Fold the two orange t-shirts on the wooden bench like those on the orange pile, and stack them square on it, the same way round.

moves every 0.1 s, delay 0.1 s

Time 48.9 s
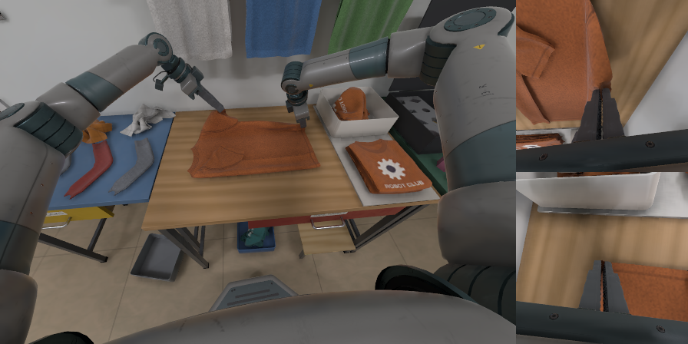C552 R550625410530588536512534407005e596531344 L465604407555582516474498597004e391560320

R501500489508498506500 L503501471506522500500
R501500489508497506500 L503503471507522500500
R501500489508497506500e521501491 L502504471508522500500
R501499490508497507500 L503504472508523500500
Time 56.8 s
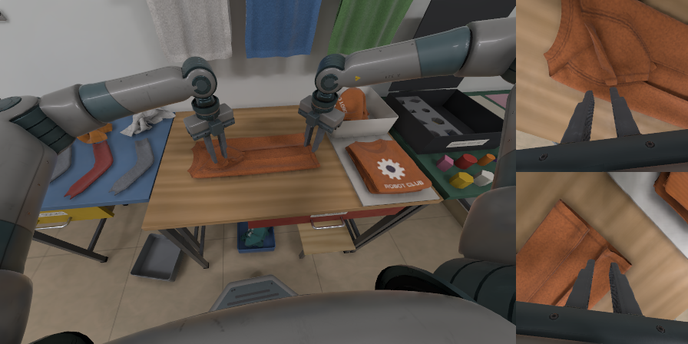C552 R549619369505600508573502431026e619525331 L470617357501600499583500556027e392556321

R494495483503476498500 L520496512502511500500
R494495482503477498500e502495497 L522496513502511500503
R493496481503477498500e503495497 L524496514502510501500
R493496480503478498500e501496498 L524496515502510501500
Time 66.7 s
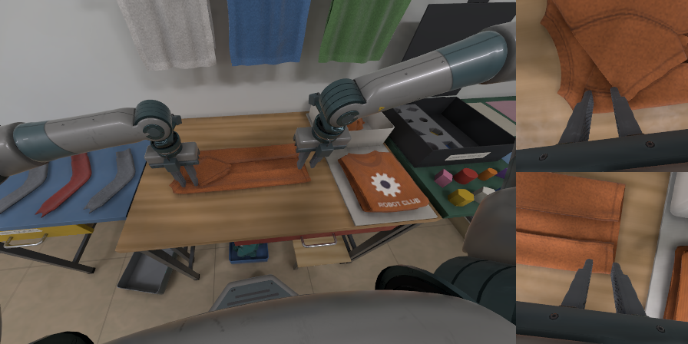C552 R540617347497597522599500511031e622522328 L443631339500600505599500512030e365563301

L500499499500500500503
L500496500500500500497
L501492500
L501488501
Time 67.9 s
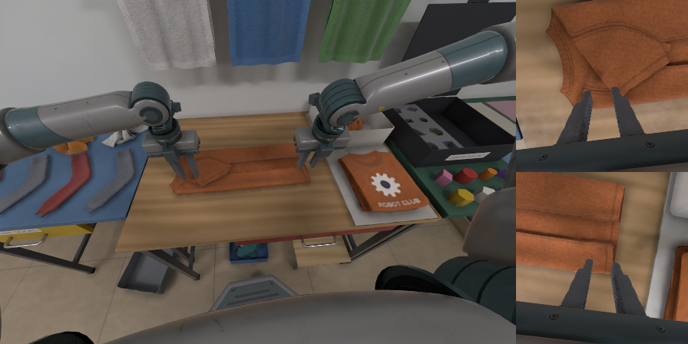C552 R540617347497597522599500511031e622522328 L446621341500600505599500512033e368557304

L514497508
L519498511e519498516
L524498513e523496519
L529498516
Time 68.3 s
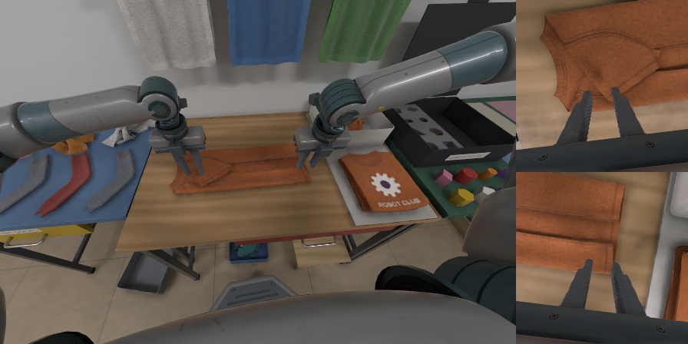C552 R540617347497597522599500511031e622522328 L451620344500600505599500512033e374557309

L534498518
L539498520
L542499522
L546499523501500500500
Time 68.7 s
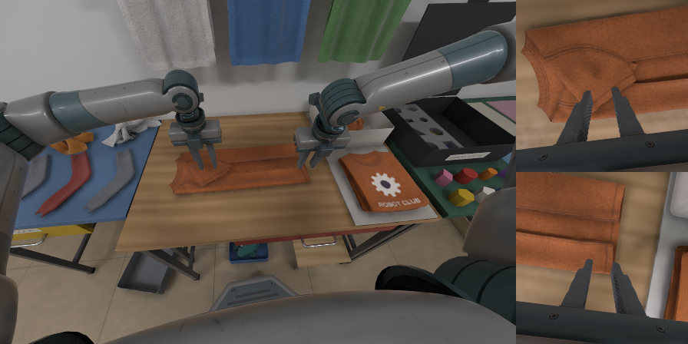C552 R540616347497597522599500511031e622522328 L465620352499600504599500512033e386556318

L549499525
L552498526
L553498526
L554498526
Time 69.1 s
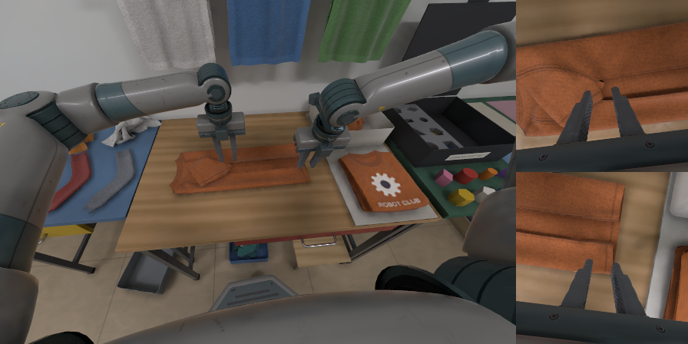C552 R540616347497597522599500511031e621522328 L480620360499600505599500512033e404556326

L554499526
L554498526
L553498526e559497511
L551498524e558496508
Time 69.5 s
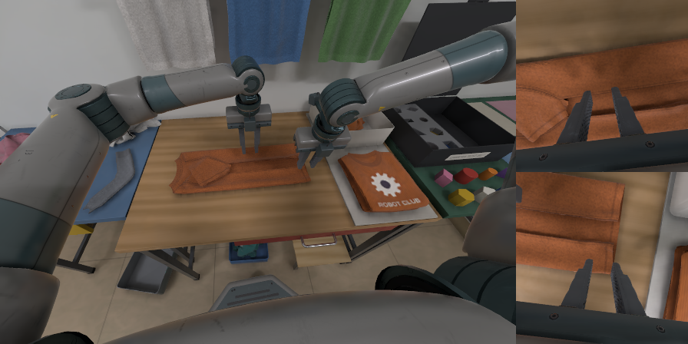C552 R540617347497597522599500511031e621522327 L501619370499600504599500512033e424556331

R499500499 L548499523501500500503e558497505
R499501499 L545499521e555496502
R499502499500500500503 L541499519e553498500
R499503499 L537498516
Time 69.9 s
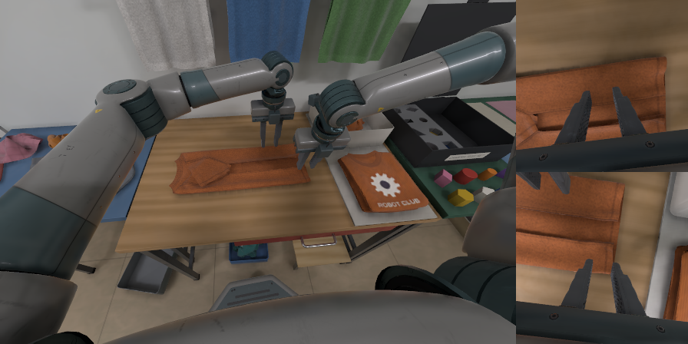C552 R540617347497597522599500511031e621522328 L515620377499600504599501512036e444554333

R499504499 L532498513
R498505499 L526498510
R498506500 L521499507
R498506500 L516500505
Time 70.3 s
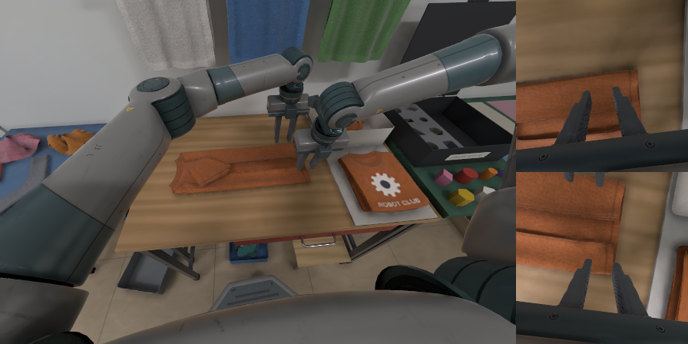C552 R540619347497597522599500511034e620523329 L526619382499600504599501512036e457554332

R499507500 L513501503
R499507499 L511503501
R499508500 L509505500
R498507500 L508507500
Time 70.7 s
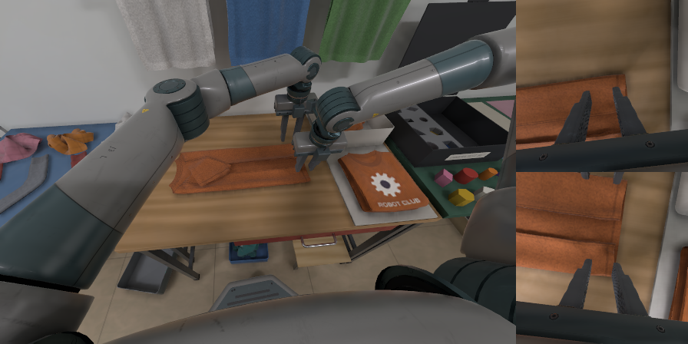C552 R539622347497597522599500511034e620525329 L532620383499600505599501512036e462554330

R498507500 L506509500
R498507499 L505509500
R499507499 L505509499
R499506499 L504509499
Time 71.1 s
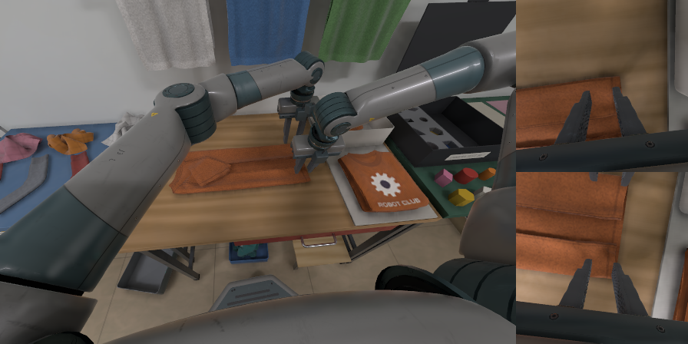C552 R539624347497597522599500511034e619527330 L533623383499600505599501512036e465556330

R499505500 L503509498
R498504500 L501508498
R498504500 L500506499
hold
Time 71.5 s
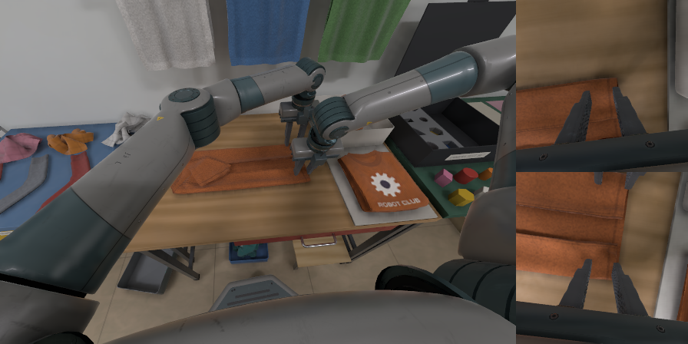C552 R539626348497597522599500511034e619529331 L535627383499600505599501512036e466558329

L499501499
hold
hold
hold
hold
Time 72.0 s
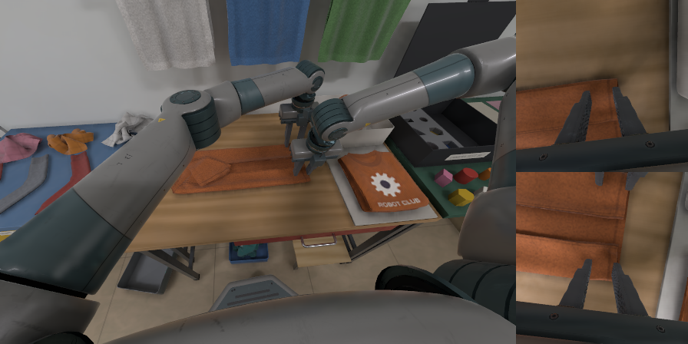C552 R539627348497597522599500511034e619529331 L535628383499600505599500512036e467559329

L499499498
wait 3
R500503498 L499502499
R501507497500499499500 L500506499
R501510496 L501509499
R501510496e498505503 L502510499501501499500
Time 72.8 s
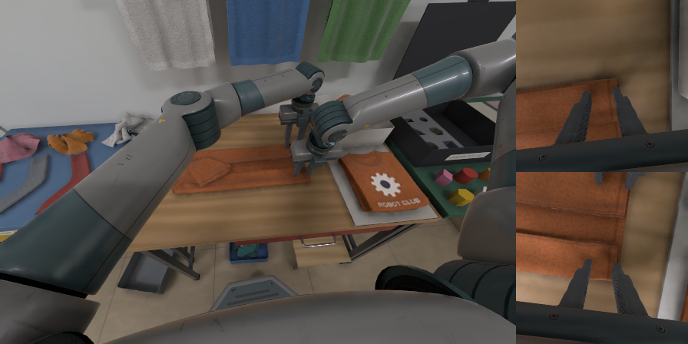C552 R539629347498598522599500512034e618530332 L535630383499600505599501512036e467560329

R500507497501500500500
hold
R499500498 L499499498500500500500
hold
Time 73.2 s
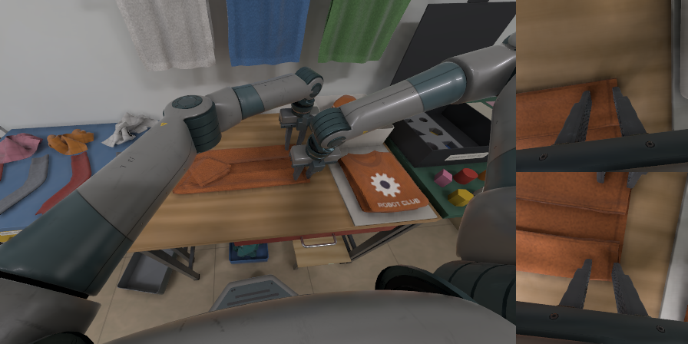C552 R539632347498597523599500512034e618531332 L535632383500600506599500511036e467561329

hold
L499499499
R499500499 L499500499
R499501499 L499502499
R499502499 L499503499
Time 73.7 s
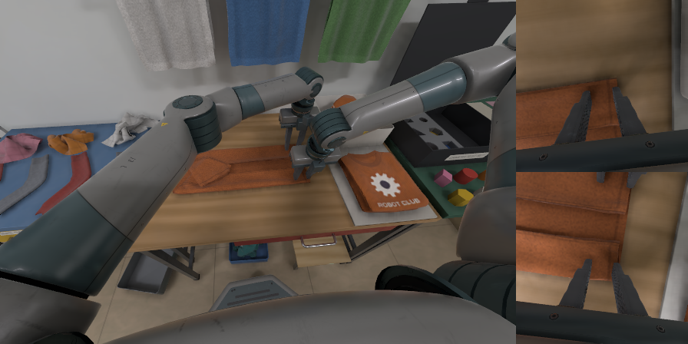C552 R539632347498597523599500512034e618532332 L535632383500600505599500511036e467561329

R500503499 L499503499
R500503499 L499503499
R500503499 L499503498
R499503499 L499503498
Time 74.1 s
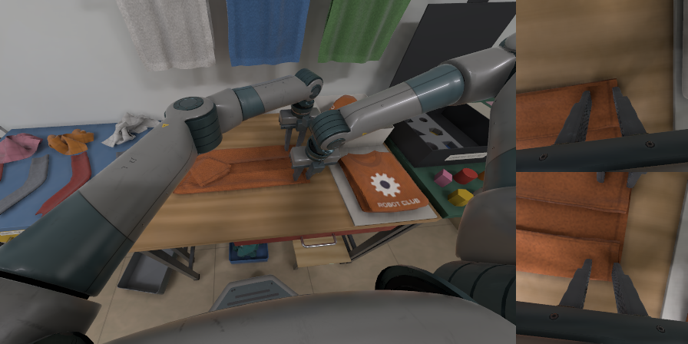C552 R539633347498597523599500512034e618533333 L535633383500600505599500511036e467562329

R499503499 L499503499500500500497
R498503499 L498502499500500500496
R497502499500500500497 L497502499500500500497
R497502499500500500497 L496502498
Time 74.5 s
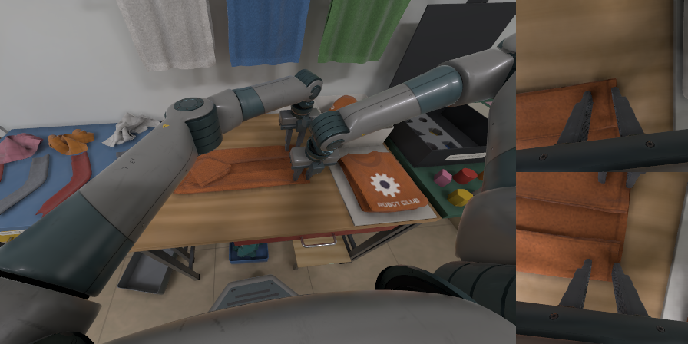C552 R539633347498597523599499512034e617533333 L535633384500600506599500511031e467562329

R496502499500500500494 L495503498500500500495
R496502498 L495503498
R496502498499500500496 L495502499500500500495
R496502498 L495502499
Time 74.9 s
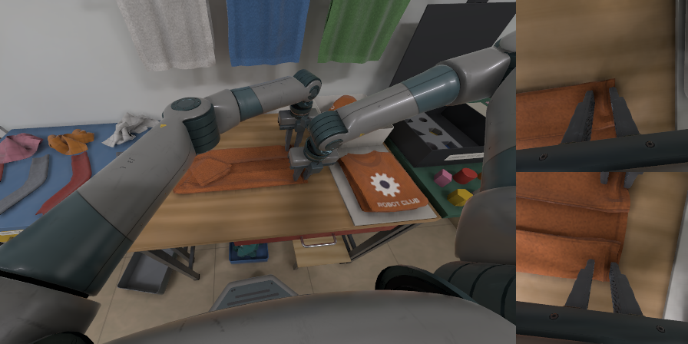C552 R538633347498597523599499512022e616533334 L534633383500600506599499511021e465562330

R496503499500500500495 L495502499500500500495
R495502499 L494503498
R495502499500500500495 L494503498500500500495
R494502499 L494502498
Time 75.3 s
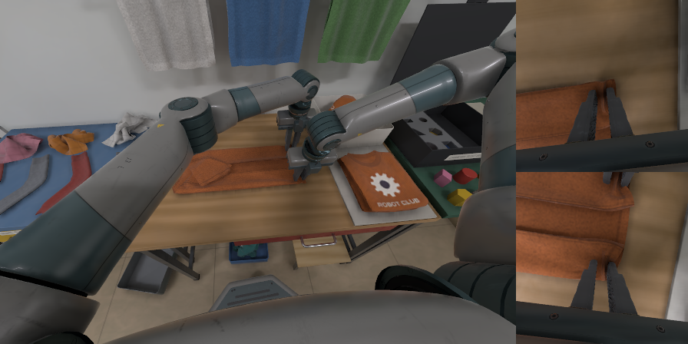C552 R537633347498597523599499512013e615533335 L533633383500600506599499511012e463563330

R494502499500500500494 L494502498500500500494
R495502498500500500494 L494503499500500501494
R497503498
hold
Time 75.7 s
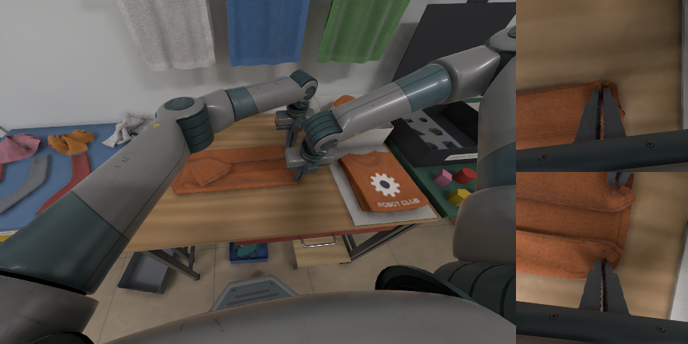C552 R536633347498597523599499512004e613533336 L532633383500600506599499511005e462563330

L498502499
R499502499 L498503499499499500490
hold
R499503499
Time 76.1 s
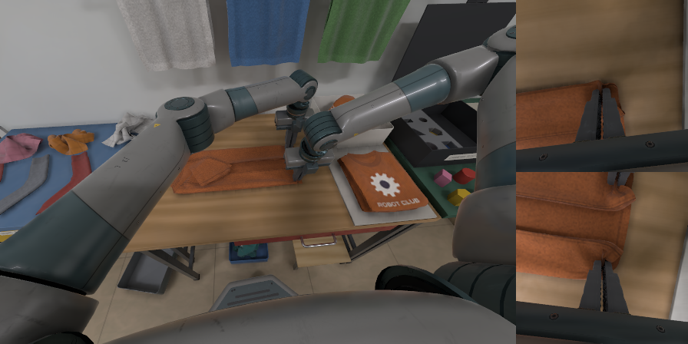C552 R535633347498597523599499512004e613533336 L532633383500600506599500511004e462563330

hold
hold
hold
hold
R499502499
hold
R499503499
hold
hold
hold
hold
hold
R499502499
hold
R499503499
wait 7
R500502499
hold
R499503499
R499503499500500501495
hold
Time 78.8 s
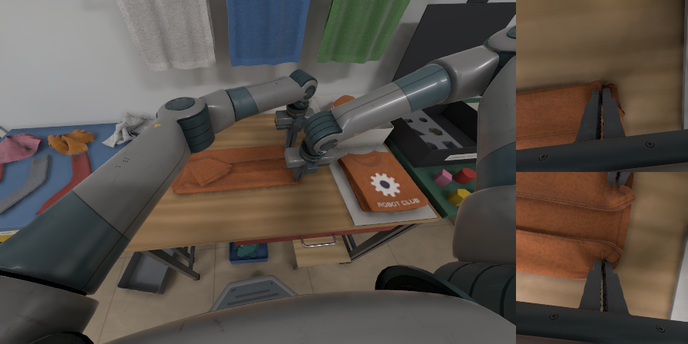C552 R535633347498597523599499512002e614533336 L532633383500600505599500512004e462563330

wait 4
R499502499
hold
hold
R497497499 L495498499
R494491498 L492492498
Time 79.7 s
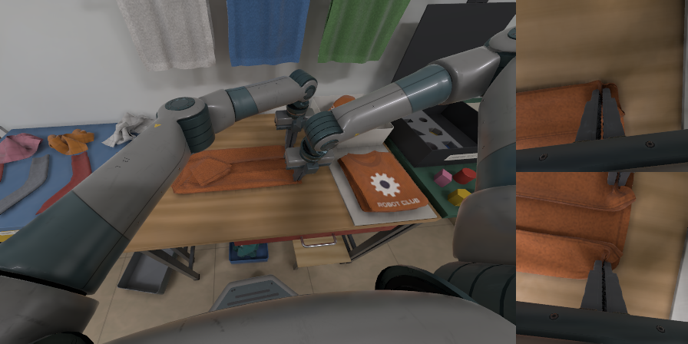C552 R535633346497597523599500512002e614533336 L531633383500600505599500512004e462563330

R490485498499500500500 L488485498
R487479497 L486479497
R485476496 L484475497
R483474496 L483473497
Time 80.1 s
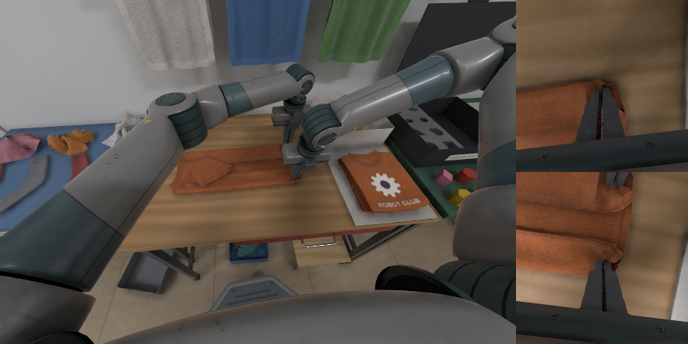C552 R532627346497597522599500512002e611529336 L527627382500600505599500512004e457560331

R482473496 L481472496500501500500
R480471497e482478503 L479471496
R477470497500500499500 L476469496
R474469496 L474468496500500498500
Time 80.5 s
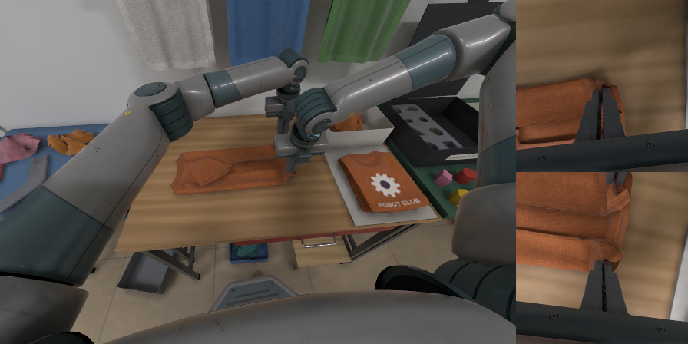C552 R525617345498597522599500512002e605521337 L521618381500600506599500511004e449555332

R472468495500500498500 L471468496
R470468495500500497500 L470468495500500497500
R468468495500500497500 L469468495500500497500
R467469495500500497500e461474503 L467468495500500496500e463485498
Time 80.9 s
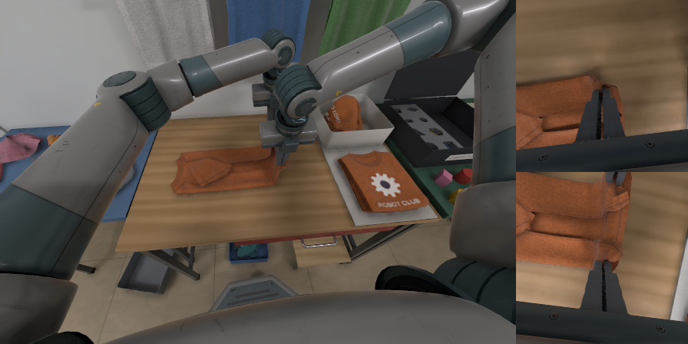C552 R516607344501598522599497512002e594513339 L511607380503600506599497511004e437550333

R467471495500500497500 L467471495500500496500
R468474495500500497500 L468474495500500496500
R469478495501500497500 L469477495500500496500
R471480496501500496500 L471479496500500496500
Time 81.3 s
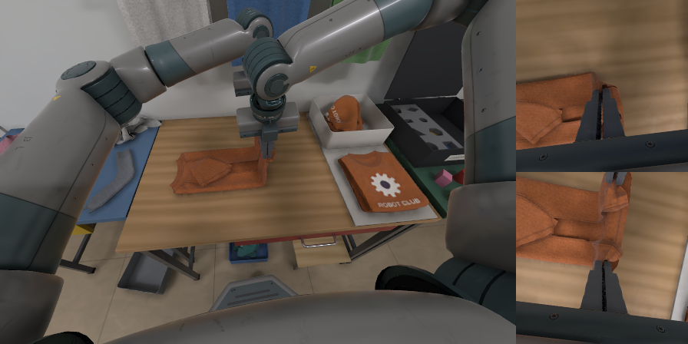C552 R505598342504597522599493512002e581505339 L500598379507600507599492511004e424546331

R472482495501500496500 L472482495500500496500
R473484496501500496500 L474484495501500495500
R475486496501500497500e468490498 L475486496501500495500
R477488496500500497500e469490497 L477488496501500496500
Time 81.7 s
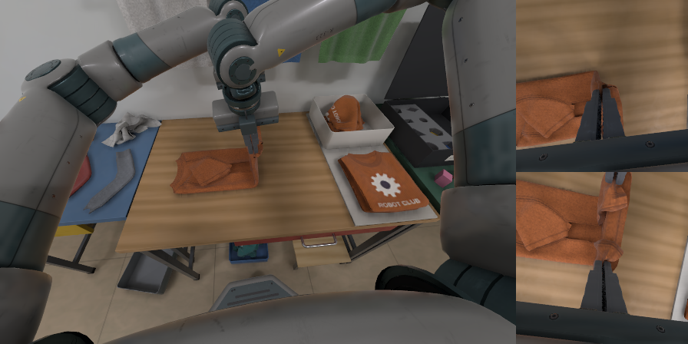C552 R495592341509597523599488512002e569500339 L491592378513599507598486511004e413545329

R479489497500500497500e471492497 L479490497500500496500
R481491497500500497500 L481492497500500497500
R484493497501500497500 L484493497500500497500
R487495497 L487494497500500497500
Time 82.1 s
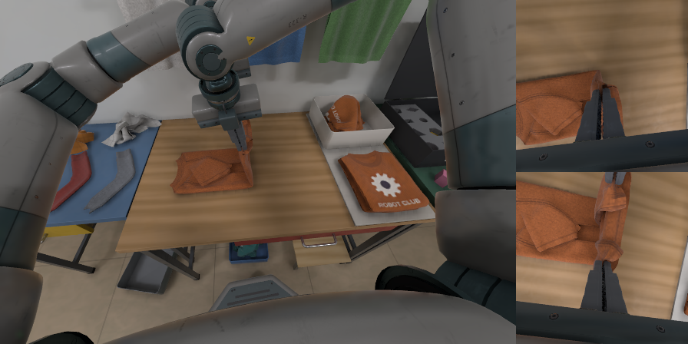C552 R488589340513596523598484511002e560497338 L484589377517598508598482511004e405546326

R491496498 L491496498
hold
hold
hold
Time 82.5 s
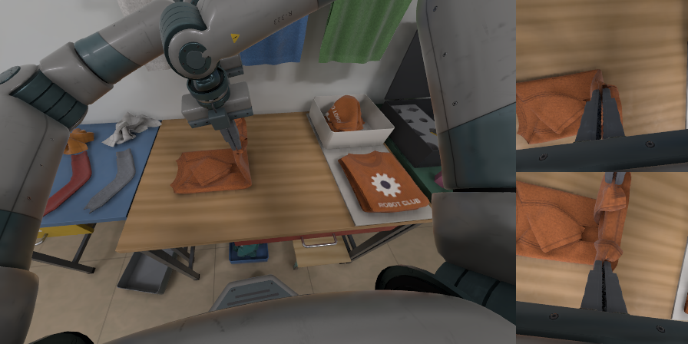C552 R486588340513596524598484511002e557496338 L482589377519598507597480511004e402546325

hold
R501500499500500499500
L501499499
L502499499
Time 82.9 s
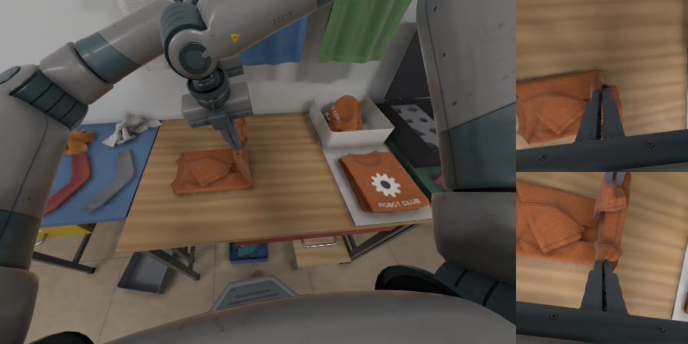C552 R487588340514596524598483511002e557497338 L482589377519598507597481511004e403546325

R500499499
hold
hold
hold
R493501498500500499500 L493500498501500499500
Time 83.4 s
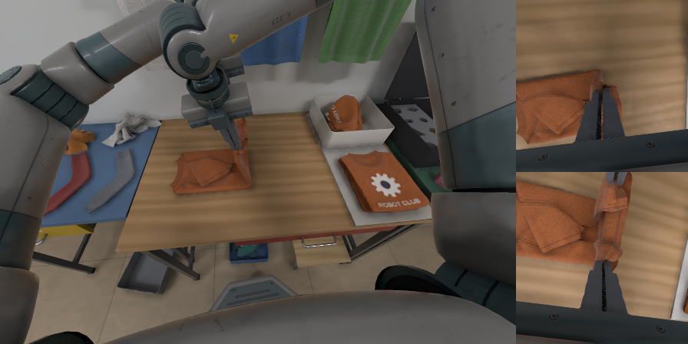C552 R486588340514596524598483511002e556497338 L482589377519598507597481511004e403546326

R485503497500500498500 L485502497501500497500
R476506496501500497500 L476505496501500496500e475509490
R471507495501500496500 L471507496500500495500e469511486
R468510495501500496500 L468510495500500495500
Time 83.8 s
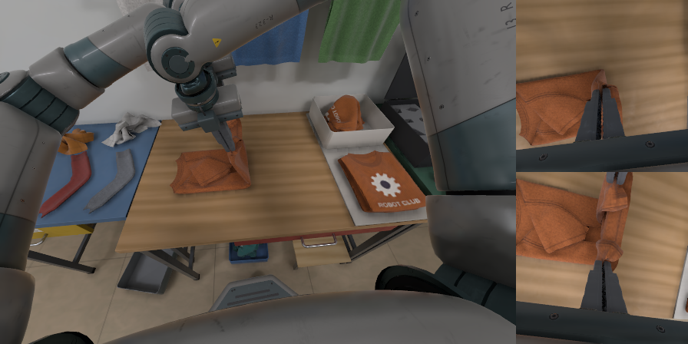C552 R480590339517596524597480511002e547498337 L476590376522597508597477511004e395548322

R467512495501499496500 L467512495500500494500
R466516495501499496500 L465515494500500494500
R465518495502500495500 L465518495500500494500
R465522495501500495500 L465521495501500494500
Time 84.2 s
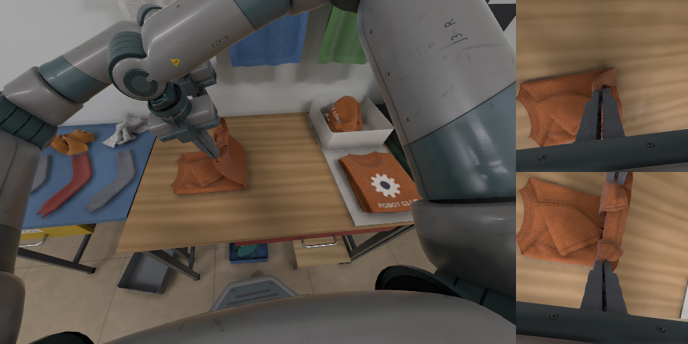C552 R468596338522594525596474512002e531502336 L464596375529595509595470511004e383555315

R466525495501500495500 L466524495501500494500
R468528495501500496500e454525491 L467528495501500494500
R469530495501500496500e455526489 L469531495501500494500
R472531496501500496500 L472532496501500495500e476523476
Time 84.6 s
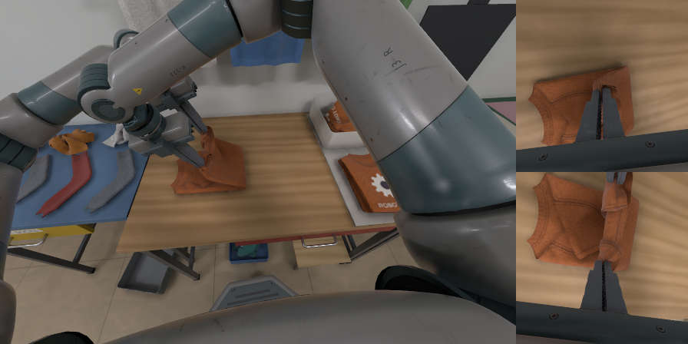C552 R456605337528592525594468511002e515509333 L452605374536593509592463510004e373563307

R474531496501499496500 L474531496501500495500
R477530497501499496500 L477529497500500495500
R479528497501499496500e470535494 L479528497500499495500
R482525497501500497500e476537497 L482525497501499496500
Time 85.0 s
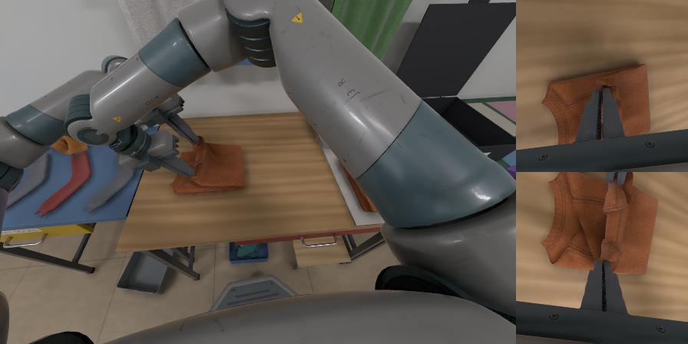C552 R448615336533591526592463511002e502519330 L443615373542590510590457510004e366570299

R485523497501500497500e480538498 L485523497501500496500
R488520498e484536499 L487520497501500497500
R491517498501500498500e487533499 L491517498500500497500
R494511499e492525500 L494511498
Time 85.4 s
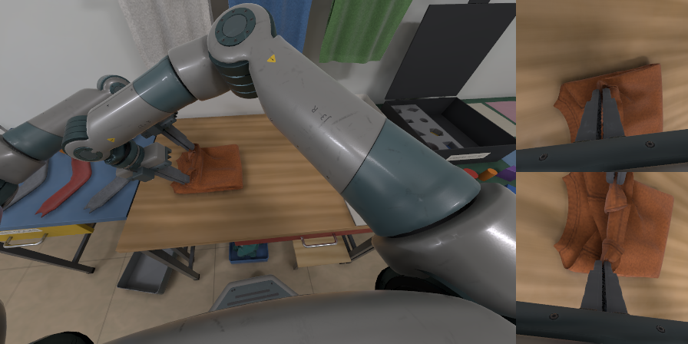C552 R442624335536589527591460511002e497531330 L438624372546588511588453510004e363575294

Re496514500 L498504499
R500500499
hold
hold
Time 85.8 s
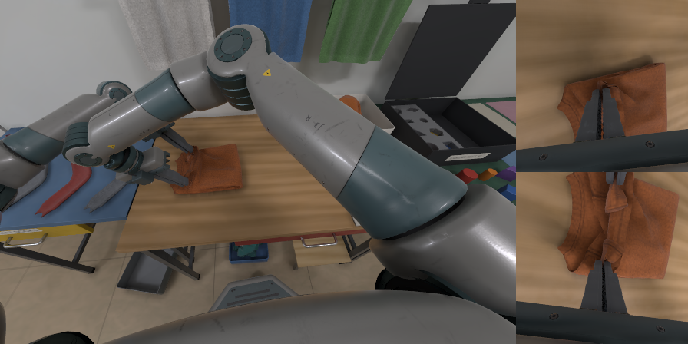C552 R442625335536589527591460511002e496534330 L437625372546588511588453510004e362576293

hold
hold
R502499500
R503499500
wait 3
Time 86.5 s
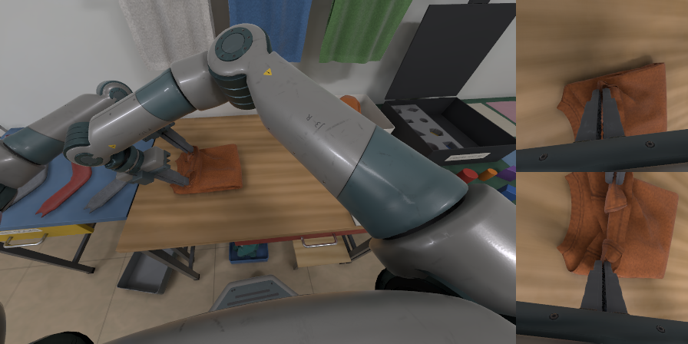C552 R442625335536589527591460511002e496534330 L438625372546588511588453510004e362576293

hold
R499501499499500503500 L500501499500500503500
R497503499499500507500 L500503499500500506500
R496505499499500510500 L500505499499500508500
R496505498499500512510 L500505499499500508500
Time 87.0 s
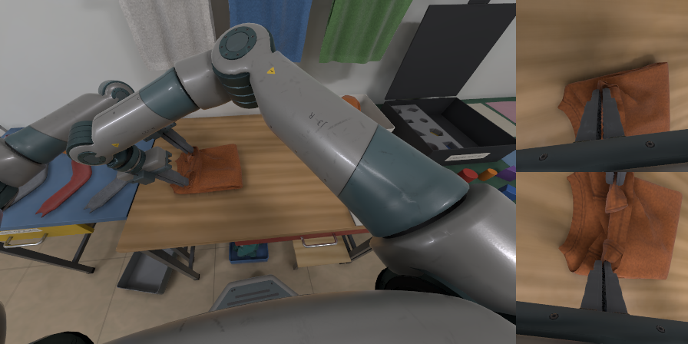C552 R441626335529592526594467511002e499534332 L437626372540591510591459510004e363575295

R497503498499500510505 L499503499499500508500
R498501499499501508500 L500502498499500508510
R500500499499500507500 L501501498499500508505
R501500500499500508512 L501500498499500509500
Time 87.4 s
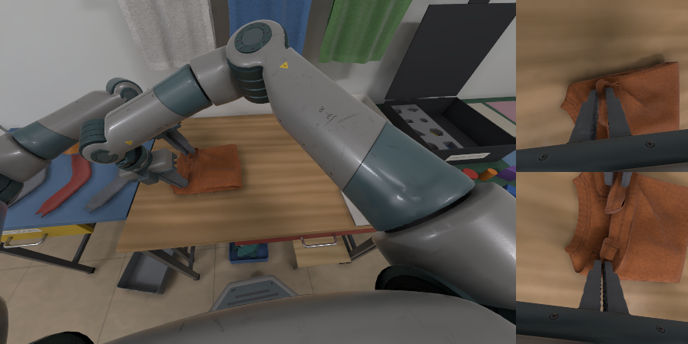C552 R440627335521594525596476511004e504534335 L437627372533594509594466511008e365573297

R502500500499500508500 L501500499499500511508
R502500501499500509518 L501500498499500512514
R501501500498500509500 L502500499499500512500
R500500501499500510500 L500501498499500512500
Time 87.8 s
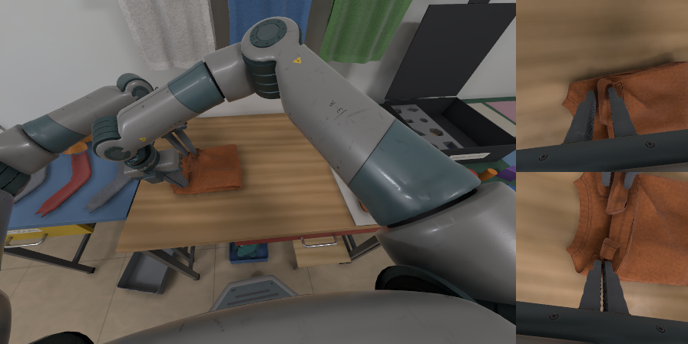C552 R440627336510597524598487512004e510534339 L437628371519598508597481511022e369570302

R496501499499500509500 L497501498499500510500
R493501500499500507500 L492501497499500509500
R488502499499500505500 L486501496499500507500
R483502499499500505500 L482502495499500506500
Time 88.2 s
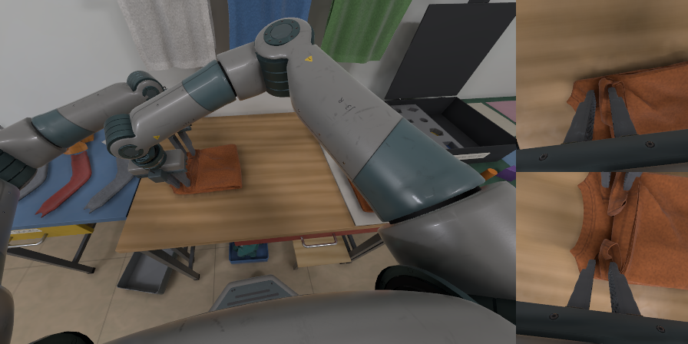C552 R437628336502597522599495512022e514535341 L433628370508599506599491511022e371568304

R480502499500500505500 L479502495499500506500
R479501499500500505500 L478501495499500506500
R480500498500500505500 L479500495499500506500
R482500498500500505500 L480500496500500505500
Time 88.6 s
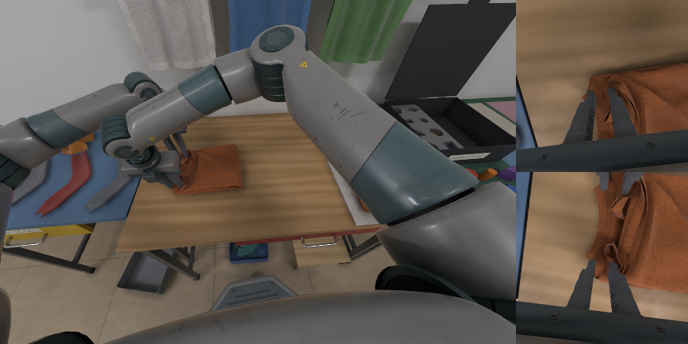C552 R430629335497597522599500511022e511537340 L427629369502600505599497511022e369567303

R485499498 L484499497
R487498498500500502500 L486498497
R488497498 L488497497
R490497498 L490497498
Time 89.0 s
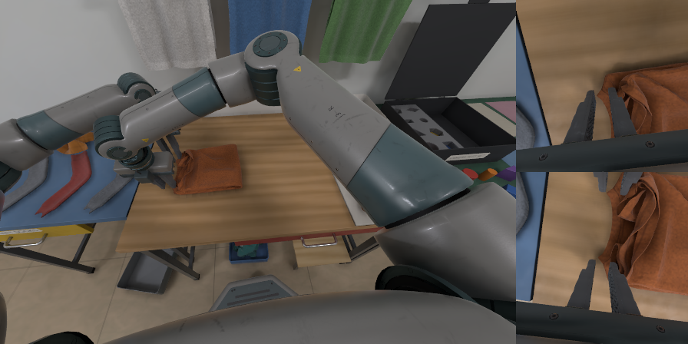C552 R425629335494597522599503511022e509538339 L421629368500600506599499511022e366567300

R494498498
hold
L501499499
L501499499
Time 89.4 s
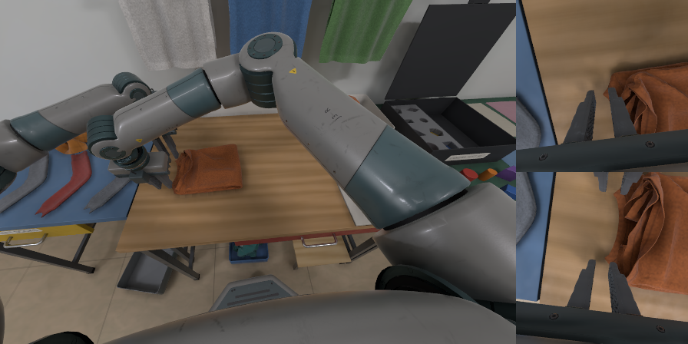C552 R424628335494597522599503511022e507539338 L420629368500600506599499511022e366567300

hold
hold
hold
hold
